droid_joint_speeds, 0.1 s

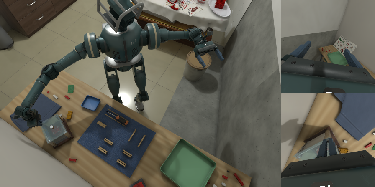R joints 51 70 -38 49 -109 93 59, 412 -667 143, 0 0 -100, -100 -7 0, 8. L joints -14 77 57 128 56 -64 -143, 441 451 523, 98 16 -13, 16 -99 1, 110. Torso joints 409. Base. Camera 965 -102 1308, -47 12 -88, 23 97 1

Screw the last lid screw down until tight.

[-0.07, 0.04, 0.01, 0.10, 0.02, -0.03, 0.09, 1.00, 0.00, 0.00, 0.00, 0.00, 0.00, 0.00, 0.00, 0.00, 0.000, 0.000, 0.000, 0.00]
